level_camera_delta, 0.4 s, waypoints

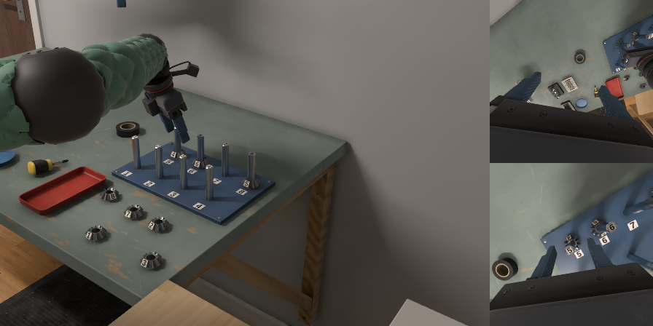R -146 548 1135, 25 95 18, 59 0 -81, 59. L -296 281 1334, 0 100 0, 23 0 -97, 110. Camera 625, 1 48 88, 100 -3 0

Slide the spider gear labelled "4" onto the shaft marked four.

R500550501500501500500 L500500501500500500500
